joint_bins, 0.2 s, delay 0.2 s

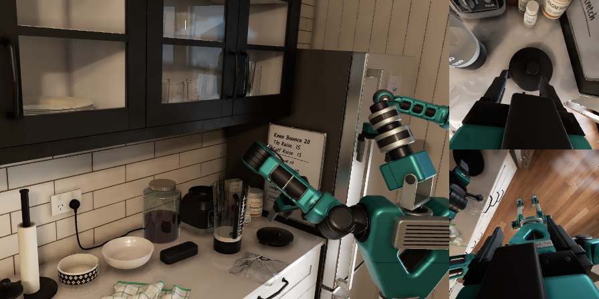R joints 154 8 -101 80 -28 101 -108, 283 22 439, 0 0 -100, 0 -100 0, 94. L joints -40 132 30 126 66 -58 101, 465 292 134, 53 22 -82, 38 -92 0, 68. Torso joints 235. Camera -1004 685 781, 96 -10 -25, -9 -99 6

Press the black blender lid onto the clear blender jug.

128 128 128 128 128 128 128 255 112 127 125 117 107 152 114 184 128
